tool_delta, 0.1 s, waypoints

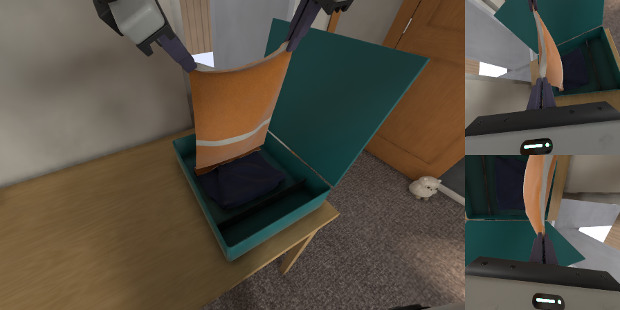R 144 133 525, -15 88 44, -43 -46 77, 3. L -89 132 396, 27 75 60, 44 46 -77, 4. Base. Head -11 45. Camera 1341, 0 70 71, 100 0 0

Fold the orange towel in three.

R500490498503499499501 L500510498497500498501 B500500500 E495503
